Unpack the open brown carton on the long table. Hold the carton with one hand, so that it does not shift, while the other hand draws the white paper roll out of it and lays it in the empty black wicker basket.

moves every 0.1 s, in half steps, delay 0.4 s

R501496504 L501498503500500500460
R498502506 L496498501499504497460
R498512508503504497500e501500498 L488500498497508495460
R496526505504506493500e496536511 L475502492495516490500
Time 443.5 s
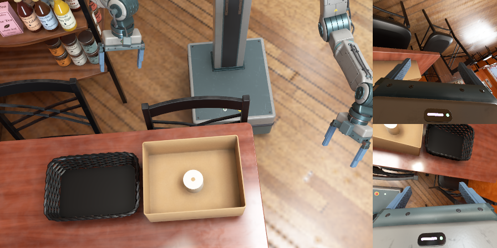C567 R429783422481590461408470474110e370713497 L603821358469573439552459425110e614810477

R499540502504510487500e499580525 L462504488492524485460
R507546492500510479500e503654537 L454506486491528482468
R519544481496510478500e522694543 L452504485491528482500
R525538472493508477500 L454504486493528483500
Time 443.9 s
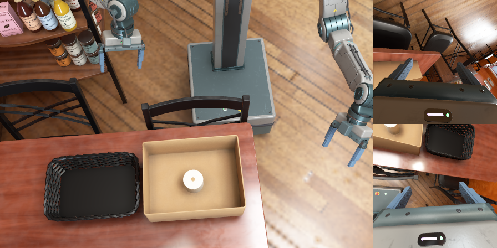C567 R429785422482591462408471475110e370715498 L602821358469573439549457424091e613810477

R534534466491508476500 L456506486493528483500
R546534447486510472500 L450506485489532482500
R558536428480512469500 L443508480488536479500
R566536410477516466500 L434510477484542476500
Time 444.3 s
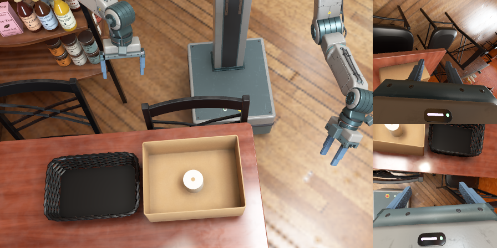C567 R431793420490592463404482480110e371735503 L594822355467573441531449420048e607810474

R568532397475518467500 L428510475483546474500
R566528389474522469500 L424512476483548474500
R567526387475522473500 L424510474483548474500
R565526386477524478500 L426510477481548473500
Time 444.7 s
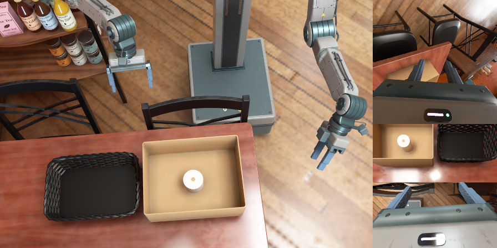C567 R438799409504589455401498487110e382768505 L585824352464574443508442419048e600809470

R564528388481524481500 L426510477481546473500
R564534394487524488500 L424508476481548475500
R565540399492522491500 L424510476481548475500
R569546406499520497500 L424508474478548476500
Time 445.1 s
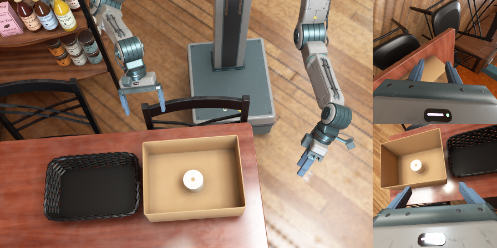C567 R449805390513580441401515498110e407798498 L571827347460574447476435428048e590806465

R575552414505518504500 L424510476478548476500
R579560428512514510500 L426508477478548476500
R584566440516510516500 L426510477477546478500
R585568457523506520500 L431508479479542481500
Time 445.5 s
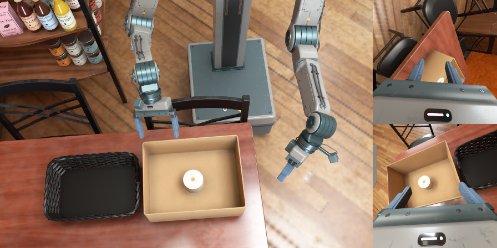C567 R459811373511575435403523509110e437812487 L559829343457575449450433445048e582803460

R582566471526502523500 L439506481482538484500
R569554486524500522500 L452502487485530487500
R554540496521498519500 L465502491488522490500
R531522501513498512500 L480500498494512494500
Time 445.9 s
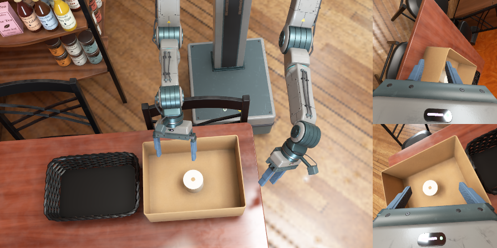C567 R474823357502580440403517520110e464815475 L544831338452574453426437475048e575798455

L491498501497506497500
R503500503
L499496502
hold
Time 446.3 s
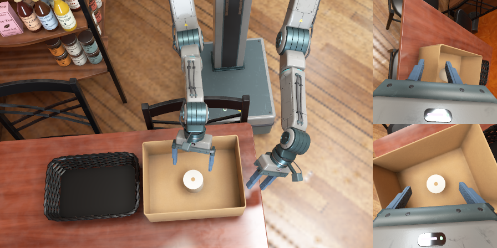C567 R486833354491588452402502521110e483811468 L536833335450574455419442494048e571793451

hold
hold
L501496503
R499494504 L501494504
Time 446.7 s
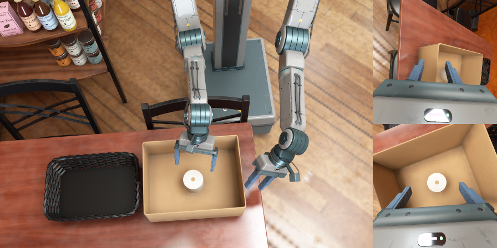C567 R487834354490588454402500520110e486810467 L535833335450574455418442496048e571793450

hold
hold
L501496503
hold
hold
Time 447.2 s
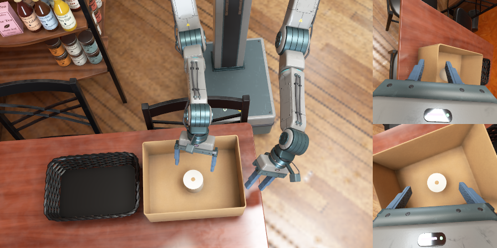C567 R487834354490588454402500520110e486810467 L535832335450574455418442496048e571792450

R499516497 L491510501498500499497
R499536491 L481524500498498499500
R495568484 L470540497
R493592477 L465548491
R491606474 L468548490500498500497
R493606475500498500500 L473540492
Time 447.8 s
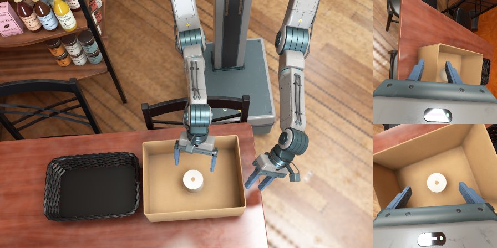C567 R487835354490588454402500520110e485810467 L534833335450574455418442496048e570793450

R494594479 L483524495500500500497
R497578484
R499562489500500500500 L499500504500500500497
R500550494 L501496504
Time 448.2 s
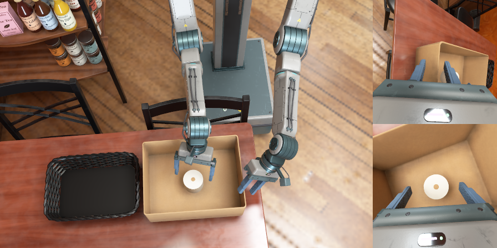C567 R485851350490588454402500520110e483810466 L529842334451574454418443495042e568790448

R501532498 L501496504500500500497
R500514500
L501496503500500500497
hold
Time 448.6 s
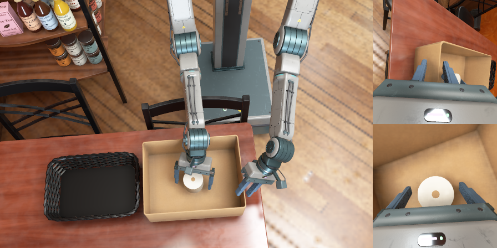C567 R485864347490588454402500520110e481809462 L527844333451574454418443495036e568788446

L501496503500500500497
hold
L501496503500500500497
hold
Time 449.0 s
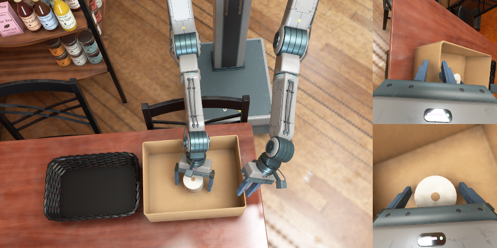C567 R484869346490588454402500520110e481808461 L527844333451574454418443495030e568788447

L501496503498500499497
hold
L501496503500500500497
R501496503500500500460
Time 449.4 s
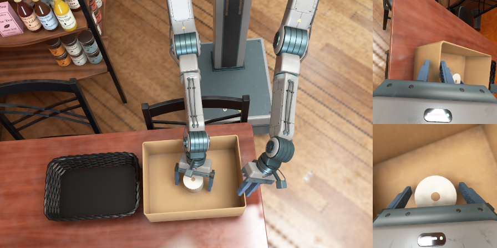C567 R484869346490588454402500520110e481808461 L527844333451574455418443495024e568788446

R501496503500500500460 L501496504500500500497
R502496501500500500460
L501496504499500502497
R499496502500500500460
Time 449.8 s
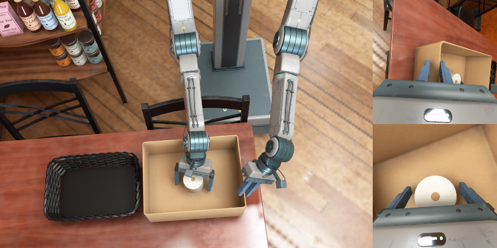C567 R484869346490588454402500520110e481808461 L527844333451574454418443495021e568788447

R499496502500500500460 L501496503499500502497
R501498503500500500490
R501498503500500500490
R501498503500500500490
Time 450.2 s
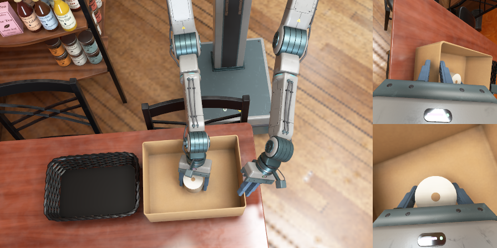C567 R484869346490588454402500520071e481808461 L527844333452575454418444495021e568788447

hold
R501490503
R499474502
R497448501
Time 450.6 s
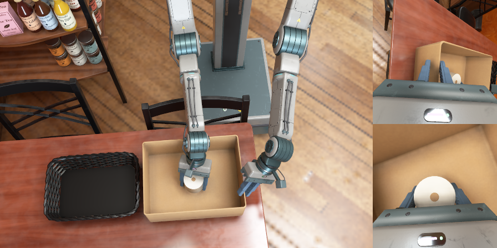C567 R484869346490589454402500520072e481808461 L527844333452575454417444495021e568788447

R492420500
R484396499
R473382498
R458380495
R442384492500502500500
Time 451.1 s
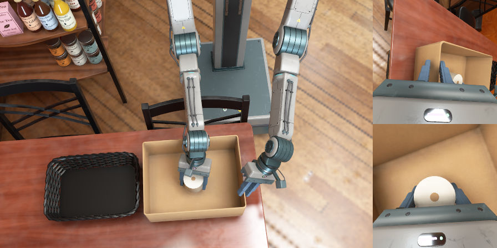C567 R484865346491589455402500520071e481808461 L527844333452575454417444495021e568788447

R423394491500504500500 L499498504
R407408490500508500500
R395426488500510500500
R385442485500512500500
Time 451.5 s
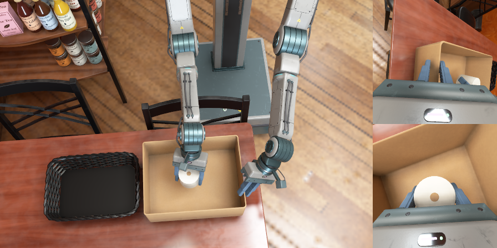C567 R480847346491589454402500520071e478808461 L527844333452575454417444495021e568788447

R379458485500514500500
R374476486499514502500
R373490485497516501500
R373504485498516499500
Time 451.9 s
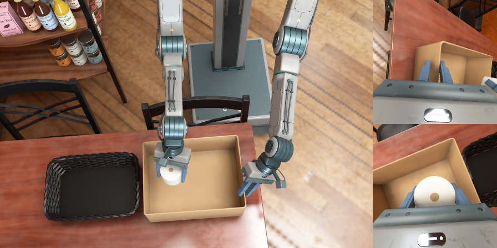C567 R465831344489589455403500524071e467806456 L527844333452575454417444495021e568788447

R374514486500516500500
R376526487500516500500
R381540486499514502500
R387554488497512501500
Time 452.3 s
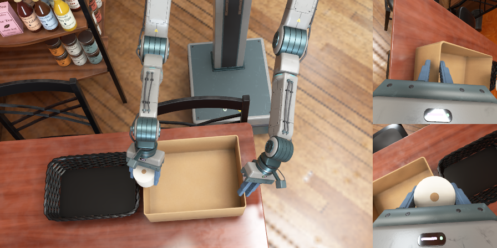C567 R443827341485588456405500532071e452801453 L527844333452575454417444495021e568788447

R400564490497510501500
R418574493
R440574496500504500500
R465562498
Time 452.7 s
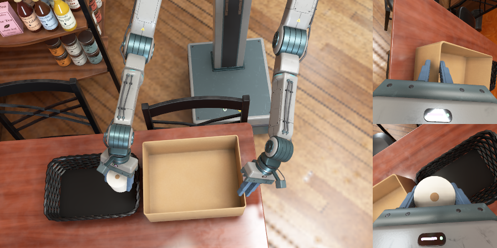C567 R421832338481589458409500541071e439796451 L527844333452575454417444495021e568788447

R485542502
R497522503499500502500
R503506503
hold
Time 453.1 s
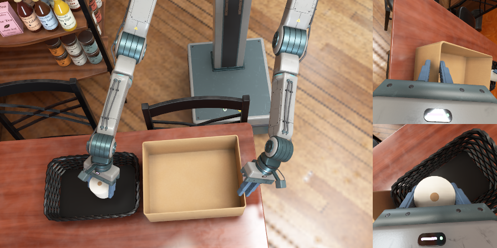C567 R405845336479588458411501545071e434791449 L527844333452575454417444495021e568788447

hold
hold
hold
hold
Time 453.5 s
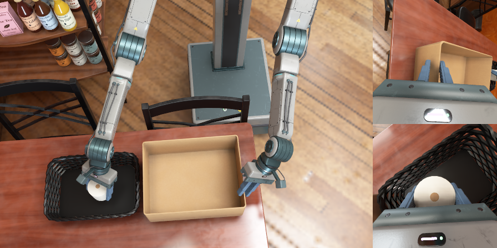C567 R402851336479588458411500545071e435790447 L527844333452575454417444495021e568788447

R505492504
hold
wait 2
R502510501
R502528501
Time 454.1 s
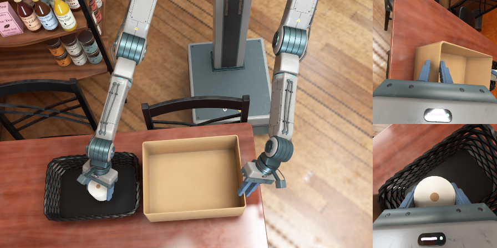C567 R403851336479588458411500545071e435791447 L527844333452575454417444495021e568788447

R502550501
R501560503
R501558504
R501548504
R501536503
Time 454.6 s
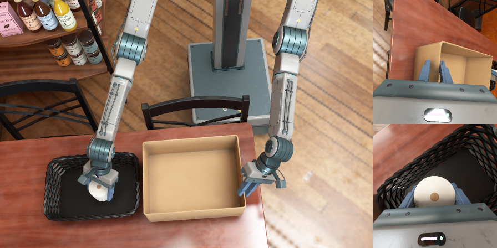C567 R403853336479588458411500545071e436790447 L527844333452575454417444495021e568788447

R503530503
R503516503
hold
hold
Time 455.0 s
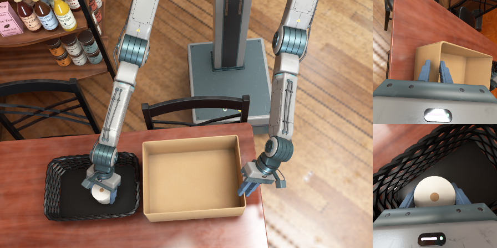C567 R403864336479588458411500545071e438788443 L527844333452575454417444495021e568788447

hold
R503494503
hold
hold
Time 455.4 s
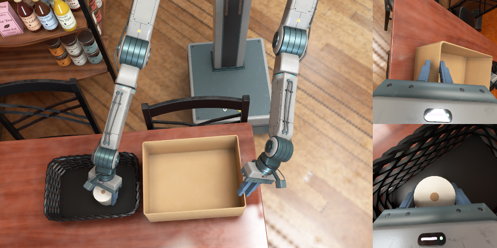C567 R403868336479588458411500545071e439785439 L527844333452575454417444495021e568788447

hold
R501496503500500500539 L501498503499502504538
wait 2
L501496503499500502500
hold
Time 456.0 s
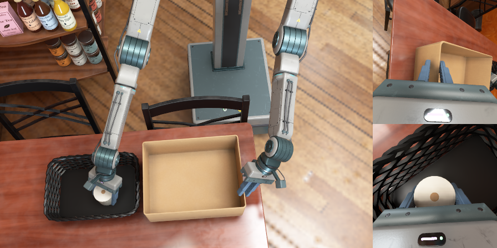C567 R403868336479588458411500545071e439785439 L527844333452575454417444495021e568788447

hold
hold
hold
R503492505
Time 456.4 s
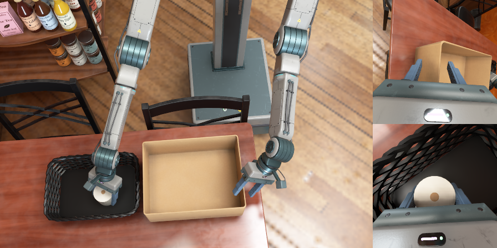C567 R403868335479588458411500545071e439785439 L527845333451574454418443495059e568788447

R503484505 L508488507
R503472505 L516476509
R503448505498500499500 L527458515
R503424505 L538442520500500500540
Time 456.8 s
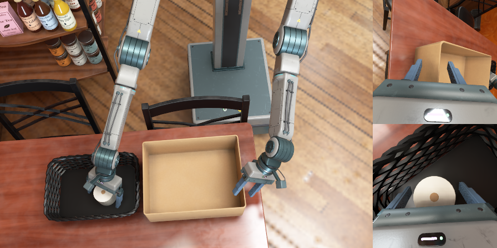C567 R403868335479588458411500545110e439785439 L527844333451574454418443495059e568788447

R503404505 L549426526500500500540
R501388503 L558416531500500500540
R501382503 L558416531500500500540
R501382503 L554422527500500500540
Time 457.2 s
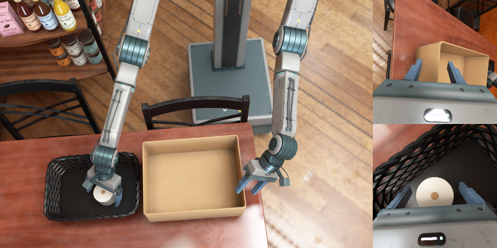C567 R403863336479588458411500545110e438787442 L530840334451574454418443495059e568790449

R501388503 L543436522500500500530
R499396502 L533452516
R501416503 L520470510
R502436501
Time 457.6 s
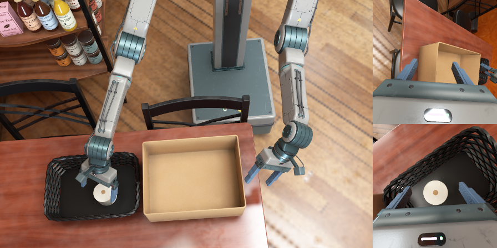C567 R403847336479588458411500545110e434791448 L538828338451574454418443495080e571796454

R501462503
R502480501
hold
hold
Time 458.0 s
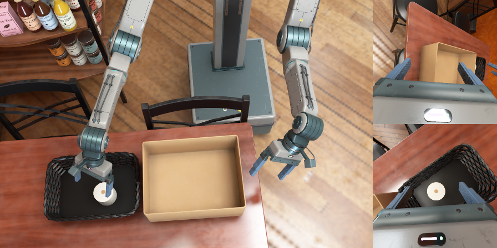C567 R403829336479588458411500545110e431789448 L544819341451574454418443495110e573797455

hold
hold
hold
hold
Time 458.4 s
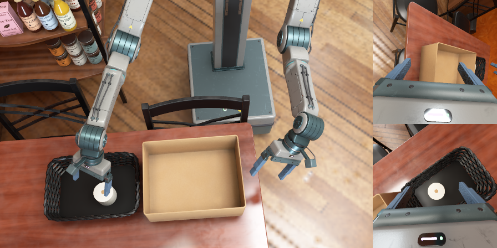C567 R403825336479588458411500545110e430788448 L544819341451574454418443495110e573797455

hold
hold
hold
hold
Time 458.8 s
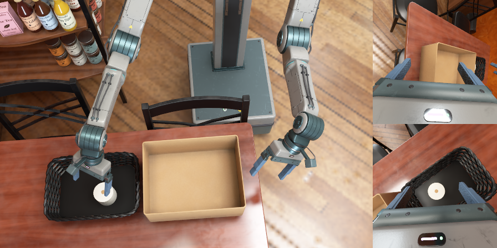C567 R403825336479588458411500545110e430788448 L544819341451574454418443495110e573797455

hold
hold
hold
hold
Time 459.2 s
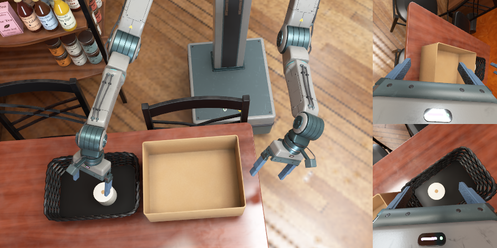C567 R403825336479588458411500545110e430788448 L544819341451574454418443495110e573797455

done
